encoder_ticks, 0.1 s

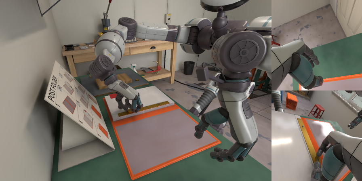R joints 138 29 -115 82 -37 67 92, 754 -31 26, 1 0 -100, -54 84 0, 9, tips 24 37 133, 26 77 136, 9 56 79. L joints 132 63 -89 110 85 -102 143, 705 334 109, 10 -43 -90, 7 -90 44, 41, tips 22 -28 153, 30 -88 154, 6 -89 154. Torso joints 286. Base. Camera 1020 471 434, -46 -76 -46, -84 54 -5
3620,2373,736,2977,1627,2806,3090,9,24,37,133,26,77,136,9,56,79,3548,2765,1032,3301,3017,893,3671,41,22,-28,153,30,-88,154,6,-89,154,286,0,0,2048

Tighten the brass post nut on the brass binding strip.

3593,2306,769,2892,1600,3004,2872,12,24,33,133,26,80,136,9,56,79,3548,2766,1032,3301,3017,893,3671,40,22,-28,153,30,-88,154,6,-89,154,286,0,0,2048
